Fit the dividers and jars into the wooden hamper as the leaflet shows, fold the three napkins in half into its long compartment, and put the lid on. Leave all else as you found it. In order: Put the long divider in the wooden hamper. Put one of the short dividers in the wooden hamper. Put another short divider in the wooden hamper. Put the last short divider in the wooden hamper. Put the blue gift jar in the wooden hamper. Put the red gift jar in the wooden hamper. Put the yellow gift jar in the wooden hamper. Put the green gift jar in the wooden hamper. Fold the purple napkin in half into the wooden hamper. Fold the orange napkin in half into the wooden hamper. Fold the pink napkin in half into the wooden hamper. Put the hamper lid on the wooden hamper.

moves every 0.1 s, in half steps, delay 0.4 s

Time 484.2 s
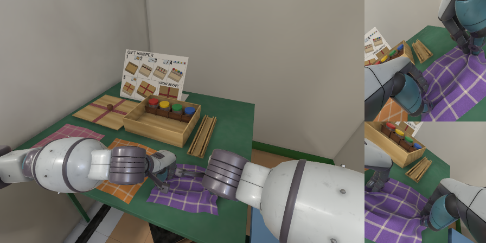C537 R530633336500600501530499595000t519543654i527562654m506562655e605552233 L490641348503600507458508409024t521471653i530428655m506425655e364610333

Li500505499m500505500
Lm500505500
Lt501495500m500503500
Lt501485498i500506498m500503498
Lt502475494i499513494m500505496
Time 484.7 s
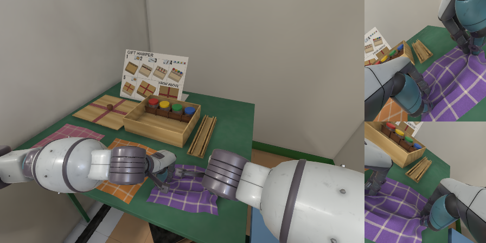C537 R530633336500600501530499595000t519543654i527562654m506562655e605552233 L490641348503600507458508409016t521471653i530437655m506433655e364610333

Lt503468490i499517492m501508495
Lm501507497
L501504502t503475492
Lt503475492
L502504503m500503500
